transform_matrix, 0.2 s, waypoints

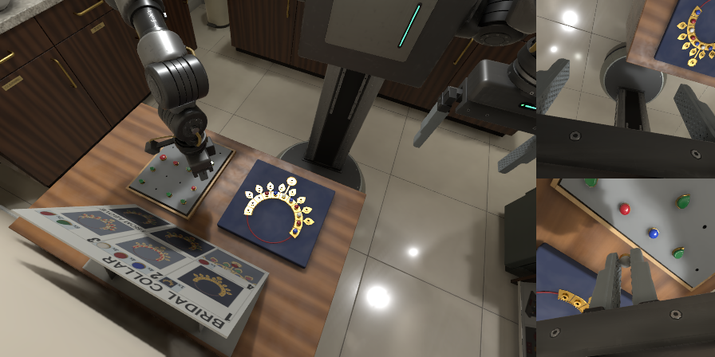R 541 -290 91, 0 -1 -100, -67 -74 1, 12. L 500 180 382, 0 0 -100, 0 -100 0, 110. Base. Camera 826 -6 679, -49 -17 -85, -37 93 3
right matrix: 0.742 -0.670 -0.002 0.541 -0.670 -0.742 -0.007 -0.290 0.003 0.007 -1.000 0.091; gripper: 0.012
left matrix: 1.000 0.000 -0.002 0.500 0.000 -1.000 0.001 0.180 -0.002 -0.001 -1.000 0.382; gripper: 0.110
base: 0.000 0.000 0.000

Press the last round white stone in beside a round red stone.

right matrix: 0.781 -0.625 0.000 0.533 -0.625 -0.781 0.001 -0.232 -0.001 -0.001 -1.000 0.091; gripper: 0.000
left matrix: 1.000 0.000 -0.002 0.500 0.000 -1.000 0.000 0.180 -0.002 0.000 -1.000 0.382
